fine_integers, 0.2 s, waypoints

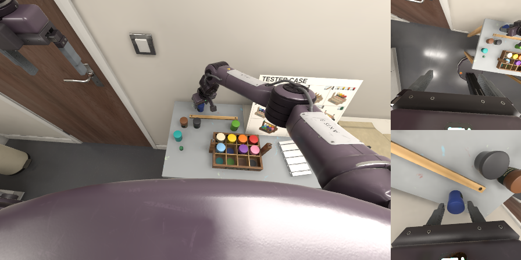R 636 -29 51, 24 13 -96, -47 88 0, 56. L 421 334 472, 0 0 -100, 0 -100 0, 110. Base. Head 0 62. Camera 121 2 729, 47 0 -89, 0 -100 0
63599,-2875,5146,-6880,27863,980,5602,42090,33421,47212,31399,-1,-36,11000,0,0,0,0,10825

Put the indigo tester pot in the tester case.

63608,-2879,5240,-6884,27823,897,1602,42099,33342,47246,31409,-1,-19,11000,-22,-44,-4,161,10697
